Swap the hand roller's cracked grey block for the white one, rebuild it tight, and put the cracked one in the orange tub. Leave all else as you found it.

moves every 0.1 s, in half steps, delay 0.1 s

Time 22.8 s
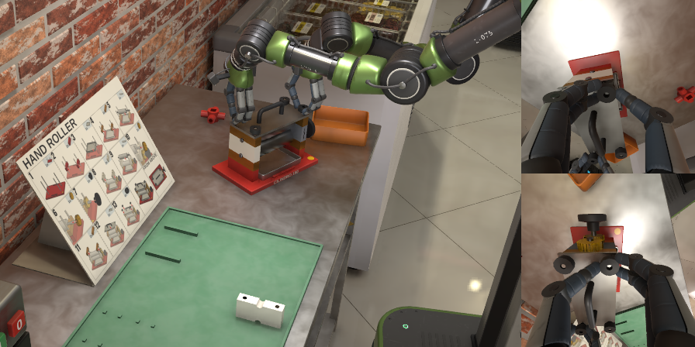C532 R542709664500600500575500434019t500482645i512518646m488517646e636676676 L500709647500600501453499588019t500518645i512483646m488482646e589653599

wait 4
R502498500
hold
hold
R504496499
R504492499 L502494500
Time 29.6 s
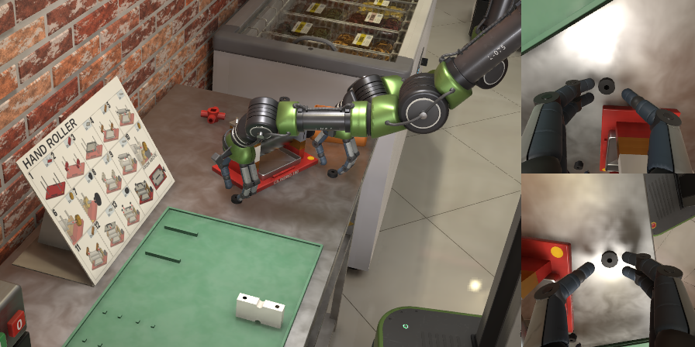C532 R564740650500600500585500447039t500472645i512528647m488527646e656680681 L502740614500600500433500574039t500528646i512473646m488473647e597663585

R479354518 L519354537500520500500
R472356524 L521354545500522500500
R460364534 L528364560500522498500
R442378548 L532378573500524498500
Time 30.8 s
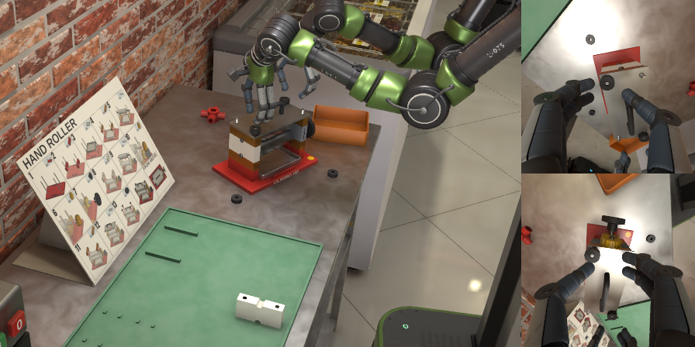C532 R534701673501600500585499447039t500472645i512528647m488527646e629673678 L511701635500600500452500588039t500528646i512473646m488473647e600663592

hold
hold
R502500500
hold
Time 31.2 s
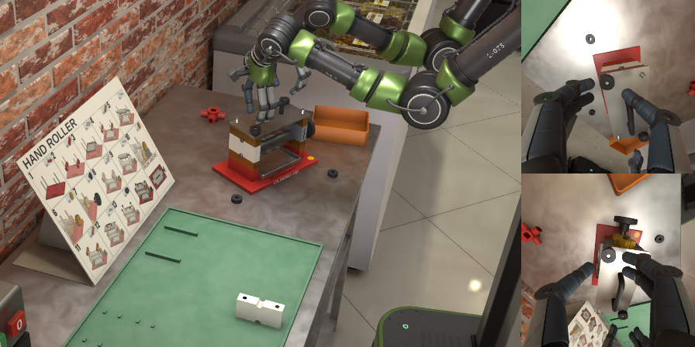C532 R530700676500600500585500447039t500472645i512528647m488527646e626672679 L511701635500600500452500588039t500528646i512473646m488473647e600664592

hold
R502500500
R502502500 L502502500
R502514502 L502514500
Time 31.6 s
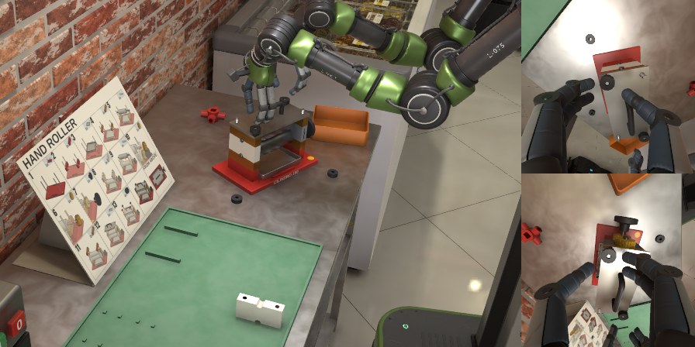C532 R530701676500600500585500447039t500472645i512528647m488527646e626672679 L511701635500600500452500588039t500528646i512473646m488473647e600664592

R502528500498500502500 L502530498
R499540494 L497542494
R496546489t500502500i500497500m500497500 L490546492502500500500t500497500i500503500m500503500
R490540481t500503500m500498500 L484538489t500496499m500503499
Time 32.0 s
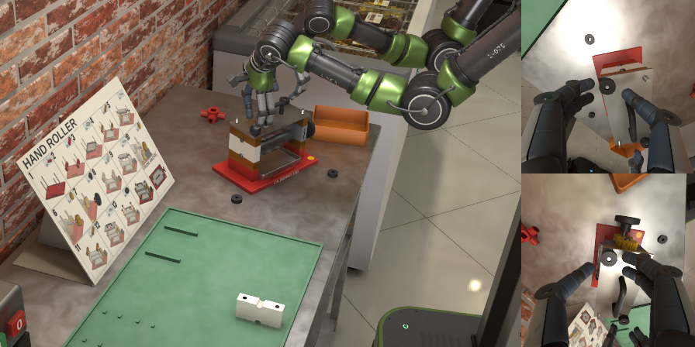C532 R530705676500600500585500447038t500472645i512528647m488527646e627673679 L511705635500600500452500588038t500528646i512473646m488473647e600664592

R488528480i500497500m500497500 L480528490t500497500m500503500
R480514494t500504500i500496500m500496500 L481514506t500498500
R478504512i500497499 L488506523t500494498i500504499m500505499
R491500536i500497500 L511500537t500499500i500501500m500501500
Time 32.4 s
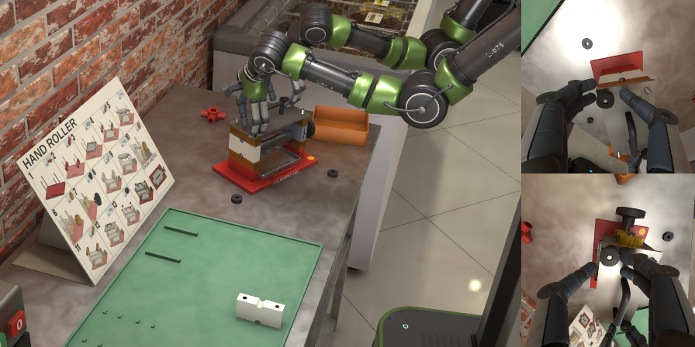C532 R528710674500600500585500447031t500476645i512525647m488523646e627673679 L508710634500600501452500588032t500525645i512476646m488476647e599663592

R512498551t500502500i500495499 L538496538t500495499i500504499m500505499
R536500550t500506498i500487497m500495498 L556498526t500492498i500507499m500512498
R550500537t500511496i500482495m500492497 L560498507t500490497i500508498m500515497
R551500511 L548498485i500511497m500511497
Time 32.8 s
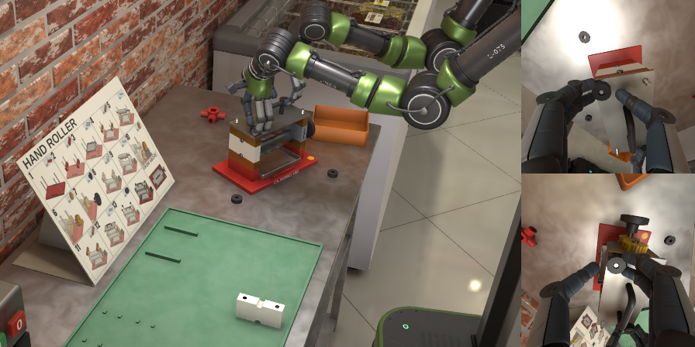C532 R529709678500600499585500447028t500481644i512524647m488527647e627673680 L512710637500600500452500588023t500517643i512475647m488478646e600664593

R539500482t500507498i500492498m500486497 L524498465t500507503i500503500m500498501
R514498455t500491504i500506503m500499501 L489498455t500510504
R488498439t500489504m500504502 L461500455t500511504
R464500442t500490503 L441500471t500507502
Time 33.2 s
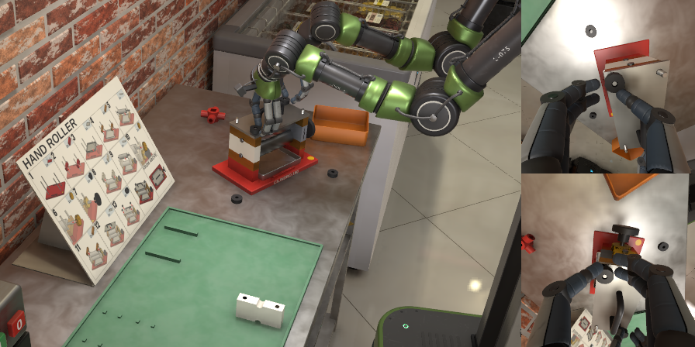C532 R534709679499600500585501447014t500484643i512515644m488516645e633675681 L516709635500600501453499588023t500520645i512480646m488481646e605667591

R448502453 L437502488t500502500i500499500
R451502487 L454500513500500500500t500498499m500499500
R466496525t500503500 L485498540t500496499
R494496554t500503499 L522496553t500496499
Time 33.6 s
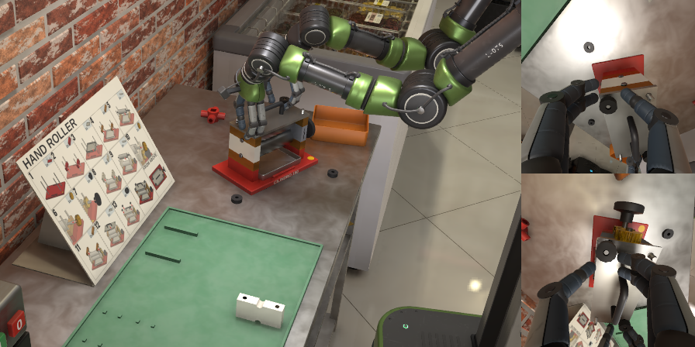C532 R527710671500600500585500447030t500474646i512521647m488521646e626672678 L506710632501600501452500588031t500527646i512479646m488479647e598662591

R521496567t500503499 L550496550
R544498559i500493498 L565496532
R553500541i500488497 L563498510m500508498
R551500509502498500500i500490497 L546500483m500506499
